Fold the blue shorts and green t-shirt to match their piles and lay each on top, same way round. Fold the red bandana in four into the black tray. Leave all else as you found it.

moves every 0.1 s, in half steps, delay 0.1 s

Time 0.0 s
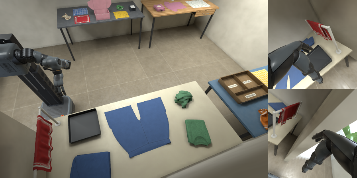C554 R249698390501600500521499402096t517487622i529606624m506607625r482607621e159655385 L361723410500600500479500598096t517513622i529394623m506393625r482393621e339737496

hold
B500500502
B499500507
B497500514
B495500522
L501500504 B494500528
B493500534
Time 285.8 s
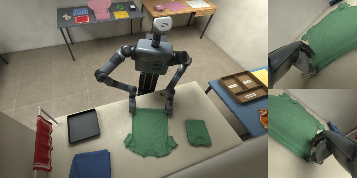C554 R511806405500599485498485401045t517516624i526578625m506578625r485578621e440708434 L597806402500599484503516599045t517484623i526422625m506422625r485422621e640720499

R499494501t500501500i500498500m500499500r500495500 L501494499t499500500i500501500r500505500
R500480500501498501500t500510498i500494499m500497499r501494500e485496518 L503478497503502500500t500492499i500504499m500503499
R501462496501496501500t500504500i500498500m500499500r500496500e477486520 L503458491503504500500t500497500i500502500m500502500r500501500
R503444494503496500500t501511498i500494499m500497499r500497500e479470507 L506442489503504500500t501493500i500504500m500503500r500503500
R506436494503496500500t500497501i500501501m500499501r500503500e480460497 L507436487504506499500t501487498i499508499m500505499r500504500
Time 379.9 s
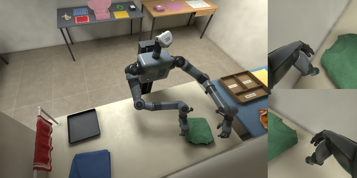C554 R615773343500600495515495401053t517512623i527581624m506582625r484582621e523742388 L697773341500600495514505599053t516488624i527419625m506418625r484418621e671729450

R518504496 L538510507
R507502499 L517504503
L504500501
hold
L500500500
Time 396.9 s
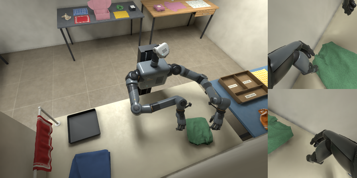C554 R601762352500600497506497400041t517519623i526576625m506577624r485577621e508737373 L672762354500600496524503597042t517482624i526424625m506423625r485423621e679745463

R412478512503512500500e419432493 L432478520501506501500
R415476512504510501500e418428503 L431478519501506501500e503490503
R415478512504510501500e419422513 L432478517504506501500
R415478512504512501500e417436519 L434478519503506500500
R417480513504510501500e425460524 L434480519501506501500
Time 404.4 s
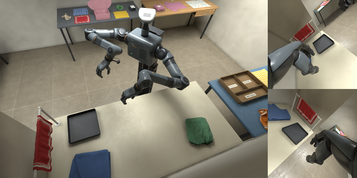C554 R442706442500600500412500453044t517517623i526577625m506577624r485577621e411669529 L490706380500600500597500526044t517483624i526423625m506423625r485423621e593695405

B500500424
B500500427
B500500431
B500500435
B500500440
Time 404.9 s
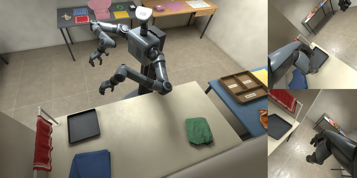C554 R424706472500600500402500479044t517517623i526577625m506577624r485577621e417669563 L453706399500600500600500499044t517483624i526423625m506423625r485423621e559695395

R501498499 B500500445
B500500451
R501500499 L503500500 B500500457
B500500463
B500500469
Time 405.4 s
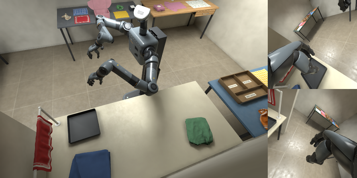C554 R416706493500600500400500497044t517517623i526577625m506577624r485577621e426669584 L432706417500600500598500480044t517483624i526423625m506423625r485423621e535695393

R501500499 L501498499 B500500476
B500500483
R501500496 L503500497 B500500490
B501500496
R501498499 B505500500
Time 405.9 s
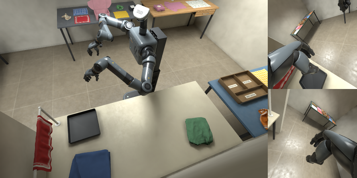C554 R415706500500600500400500503044t517517623i526577625m506577624r485577621e430669590 L426706423500600500597500475044t517483624i526423625m506423625r485423621e528695394

B512500501
B520500501
B529500500
L491504497 B536500500
B543500500
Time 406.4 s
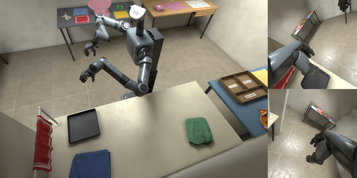C554 R403706496500600500400500503044t517517623i526577625m506577624r485577621e418669586 L414706419499600500597501475044t517483624i526423625m506423625r485423621e516695389

B549500500
B554500500
B558500500
B561500500
B564500500
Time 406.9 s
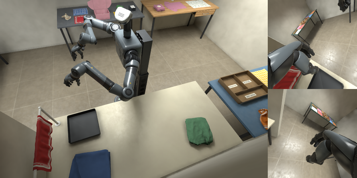C554 R375706485500600500400500503044t517517623i526577625m506577624r485577621e389669575 L386706408499600500597501475044t517483624i526423625m506423625r485423621e487695378

B565500500
B565500499
B564500499
B563500500
B559500500
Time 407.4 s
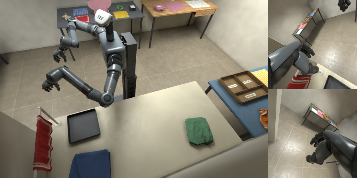C554 R341706472500600500400500503044t517517623i526577625m506577624r485577621e356669563 L352706395500600500597500475044t517483624i526423625m506423625r485423621e453695366

B555500500
B551500500
B545500500
B538500500
B531500500
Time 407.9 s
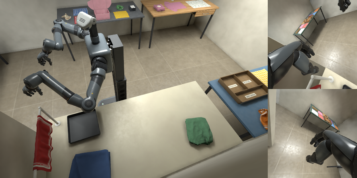C554 R315706463500600500400500503044t517517623i526577625m506577624r485577621e331669553 L326706386500600500597500475044t517483624i526423625m506423625r485423621e428695357

B524500500
B516500500
B507500500
hold
hold
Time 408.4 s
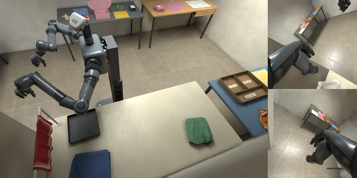C554 R308706460500600500400500503044t517517623i526577625m506577624r485577621e324669551 L319706383500600500597500475044t517483624i526423625m506423625r485423621e421695354

B501500501
B503500508
B506500519
R496502496 B510500532
B514501542
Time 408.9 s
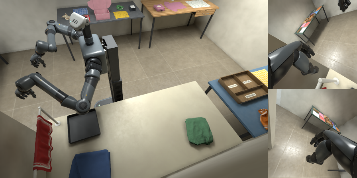C554 R307706454500600500400500498044t517517623i526577625m506577624r485577621e318669544 L322706377500600500598500480044t517483624i526423625m506423625r485423621e425695353

L503500494 B517501552
R501500496 L503500494 B520501560
B522501565
B524502571
B525502575
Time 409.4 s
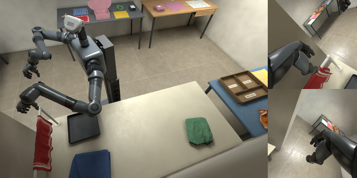C554 R308706420500600500403500474044t517517623i526577625m506577624r485577621e297669511 L340706349500600500600500503044t517483624i526423625m506423625r485423621e446695350

R503500497 B525502576
L504500499 B525502574
B525502574
B524502570
B522502563
